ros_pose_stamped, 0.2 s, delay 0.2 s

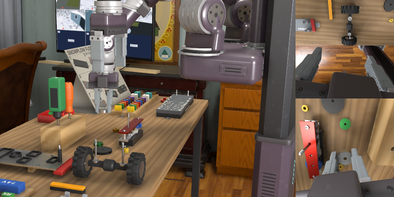R 401 171 115, 1 1 -100, 90 43 2, 29. L 200 461 314, -1 0 -100, 0 -100 0, 92. Base. Camera -332 1338 461, 43 -88 -22, -90 -44 2
right_pose: {position: {x: 0.4009, y: 0.1705, z: 0.1146}, orientation: {x: 0.532, y: 0.847, z: 0.009, w: 0.002}}
right_gripper: {position: 0.0287}
left_pose: {position: {x: 0.2003, y: 0.4605, z: 0.3145}, orientation: {x: 1.000, y: 0.000, z: -0.005, w: 0.002}}
left_gripper: {position: 0.0922}
base: {forward: 0.0000, left: 0.0000, turn_left: 0.000}

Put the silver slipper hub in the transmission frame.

right_pose: {position: {x: 0.3294, y: 0.1573, z: 0.1461}, orientation: {x: 0.531, y: 0.847, z: 0.003, w: 0.000}}
right_gripper: {position: 0.0188}
left_pose: {position: {x: 0.1998, y: 0.4604, z: 0.3147}, orientation: {x: 1.000, y: 0.000, z: -0.004, w: 0.002}}
base: {forward: 0.0001, left: 0.0001, turn_left: 0.000}
